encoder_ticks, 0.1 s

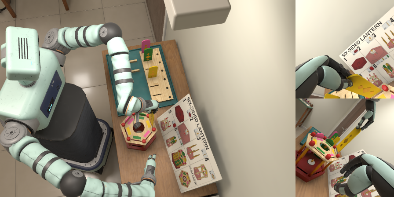R joints 103 45 -133 58 -135 -74 -89, 585 -163 199, -3 32 -95, 7 94 32, 25, tips 13 21 104, 18 58 105, 3 59 105. L joints 125 31 -104 85 121 -104 148, 544 38 329, 4 3 -100, -76 -65 -5, 0, tips 12 -33 105, 20 -44 106, 5 -46 105. Torso joints 268. Base. Camera 601 -368 1439, -7 38 -92, 97 23 2
3220,2565,529,2704,511,1206,1031,25,13,21,104,18,58,105,3,59,105,3475,2404,862,3020,3422,868,3732,0,12,-33,105,20,-44,106,5,-46,105,268,0,0,2048

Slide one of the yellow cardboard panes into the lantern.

3220,2565,529,2703,512,1206,1031,25,13,21,104,18,58,105,4,59,105,3469,2393,850,3018,3419,873,3758,0,13,-43,102,19,-39,104,5,-43,104,268,0,0,2048
